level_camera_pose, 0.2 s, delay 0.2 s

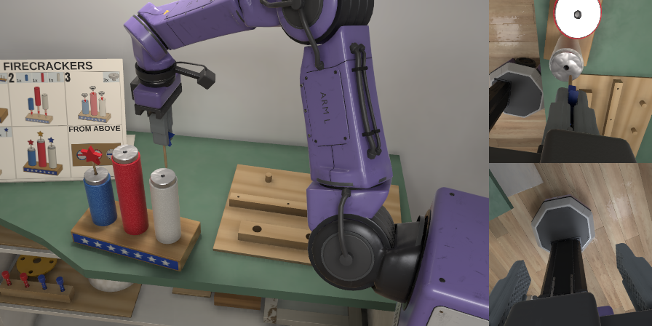R 572 531 555, 0 100 0, 93 0 -36, 94. L -137 589 789, 1 100 1, 30 -1 95, 7. Base. Camera 894, 2 64 77, 100 -3 0
R643633389500600500593500464094 L466647447501600501530499595007 B500500500

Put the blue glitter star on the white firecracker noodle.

L464648446500600500530500595000
